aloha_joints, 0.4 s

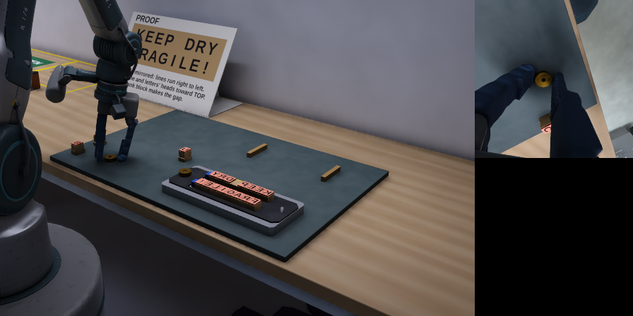R joints -26 24 120 17 41 -35, 397 234 27, -16 13 -98, -73 65 20, 32. Torso joints 125. Base. Camera -260 -699 523, 70 58 -41, 64 -77 1
[-0.461, 0.426, 2.102, 0.291, 0.715, -0.615, 0.35, 0.125, 0.000, 0.000, 0.000]

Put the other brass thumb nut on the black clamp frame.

[-0.456, 0.439, 2.102, 0.312, 0.713, -0.639, 0.00, 0.125, 0.000, 0.000, 0.000]
